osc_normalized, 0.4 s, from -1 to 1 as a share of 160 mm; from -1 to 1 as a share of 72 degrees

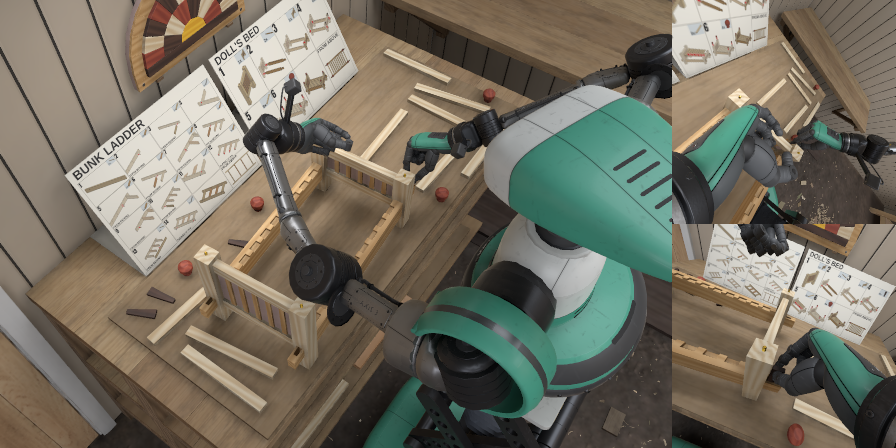R 382 -258 148, 12 34 -93, 99 0 13, 0, tips 18 36 124, 21 53 126, 6 45 63, -10 43 56, -22 41 51. L 478 -157 289, -81 -46 -37, -59 64 49, 16, tips 17 -25 106, 17 -69 107, 6 -44 74, -9 -41 66, -21 -39 59. Base. Camera -42 623 1320, 34 -47 -82, -81 -58 0

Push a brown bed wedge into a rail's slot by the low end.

[0.006, 0.003, -0.021, -0.015, -0.002, 0.000, 1.00, 0.000, 0.000, 0.000, -0.006, 0.014, 0.004, 0.000, 0.000, 0.000, 0.000, 0.000, 0.000, 0.000, 0.000, 0.000, 0.000, 0.000, 0.000, 0.000, 0.000, 0.000, 0.67, 0.000, 0.000, 0.000, 0.000, 0.000, 0.000, 0.000, 0.000, 0.000, 0.000, 0.000, 0.000, 0.000, 0.000, 0.000, 0.000, 0.000, 0.000]
